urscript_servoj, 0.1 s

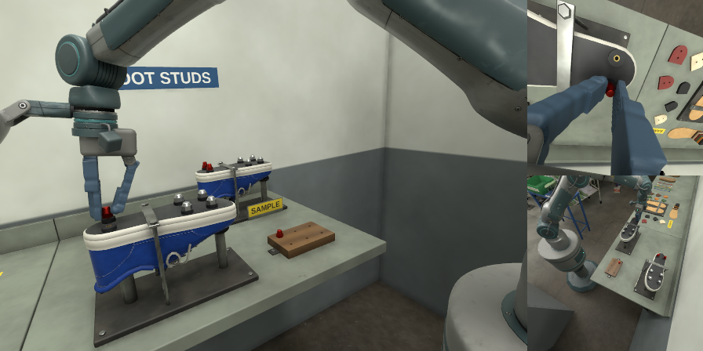R joints -28 42 69 7 64 39, 624 350 192, 3 13 -99, 22 97 13, 13. Torso joints 135. Camera 88 420 353, 74 -63 -25, -66 -75 -7
servoj([-0.4965, 0.7311, 1.2033, 0.1141, 1.1189, 0.6737])
rq_move(217)
set_torso([0.135])

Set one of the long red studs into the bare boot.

servoj([-0.5171, 0.7098, 1.2459, 0.0415, 1.0534, 1.2657])
rq_move(228)
